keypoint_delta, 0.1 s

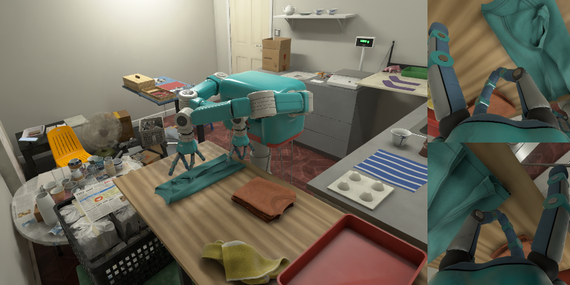R 83 690 1147, 0 100 1, 62 1 -79, 0, tips 0 -4 121, 86 0 116, 0 6 124, -87 0 116. L -150 605 950, -6 100 -6, -70 0 72, 0, tips 0 3 121, 87 0 116, 0 -6 124, -87 0 116. Base. Camera 760, -3 46 89, 100 7 0

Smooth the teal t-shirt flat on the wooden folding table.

R498501501495499505503500496t500489501i505500496m500507500r495500496 L493506509495499506504499494t500513501i505500496m500491499r496500498 B500500500
